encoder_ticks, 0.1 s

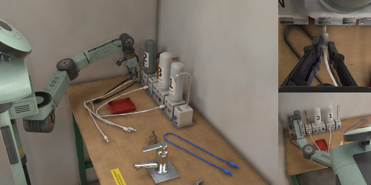R joints -63 100 79 59 -94 -95 2, 804 351 63, 18 0 -98, 0 -100 0, 13. Torso joints 581. Base. Camera 202 -1207 949, 33 80 -51, 93 -38 1
1327,3189,2943,2722,980,971,2076,13,581,0,0,2048

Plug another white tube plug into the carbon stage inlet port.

1350,3190,2945,2690,986,971,2087,0,581,0,0,2048
